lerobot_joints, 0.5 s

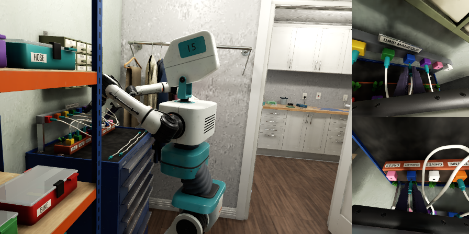R joints 120 32 -117 89 -104 55 63, 679 -169 108, 70 2 -71, -3 100 -1, 12. L joints 121 10 -115 76 -105 47 -68, 705 -8 168, 80 -19 -58, 24 -78 58, 11. Torso joints 337. Base. Camera -364 1088 427, 39 -90 -18, -91 -41 6
{"right_j1.pos": 120.2, "right_j2.pos": 31.6, "right_j3.pos": -117.4, "right_j4.pos": 89.4, "right_j5.pos": -104.2, "right_j6.pos": 54.7, "right_j7.pos": 63.5, "right_grip.pos": 9, "left_j1.pos": 120.6, "left_j2.pos": 10.3, "left_j3.pos": -115.1, "left_j4.pos": 76.0, "left_j5.pos": -105.2, "left_j6.pos": 47.2, "left_j7.pos": -68.4, "left_grip.pos": 9, "t1.pos": 337.5, "forward.pos": 0.0, "left.pos": 0.0, "turn_left.pos": 0.0}

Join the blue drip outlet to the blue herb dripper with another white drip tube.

{"right_j1.pos": 117.5, "right_j2.pos": 30.2, "right_j3.pos": -119.4, "right_j4.pos": 87.3, "right_j5.pos": -103.4, "right_j6.pos": 52.9, "right_j7.pos": 63.1, "right_grip.pos": 0, "left_j1.pos": 118.2, "left_j2.pos": 8.9, "left_j3.pos": -115.6, "left_j4.pos": 69.7, "left_j5.pos": -104.7, "left_j6.pos": 46.1, "left_j7.pos": -71.9, "left_grip.pos": 0, "t1.pos": 337.1, "forward.pos": -0.2, "left.pos": 0.0, "turn_left.pos": 0.0}
